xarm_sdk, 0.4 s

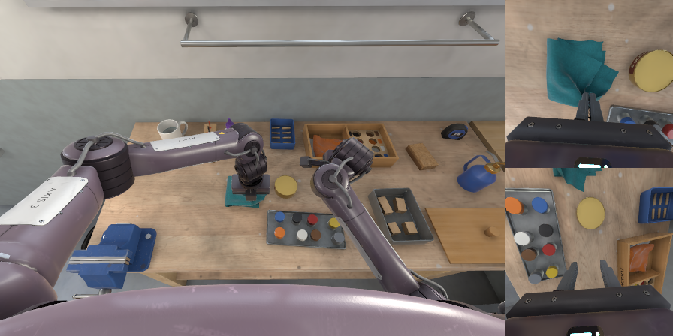R 475 -219 141, 26 -1 -97, 96 -5 26, 42. L 470 3 52, 8 0 -100, 0 -100 0, 2. Base. Head 0 56. Camera 127 -1 738, 56 0 -83, 0 -100 0
right.set_servo_cartesian([475.1, -218.9, 140.6, 164.8, -0.3, 87.0])
right.set_gripper_position(326)
left.set_servo_cartesian([469.6, 3.4, 52.0, -179.9, -4.3, -0.2])
left.set_gripper_position(14)
base.move(0.0, 0.0, 0.0)
head.move(0.0, 56.0)

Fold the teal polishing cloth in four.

left.set_servo_cartesian([470.4, 5.5, 53.3, -179.9, -4.3, -0.2])
left.set_gripper_position(26)
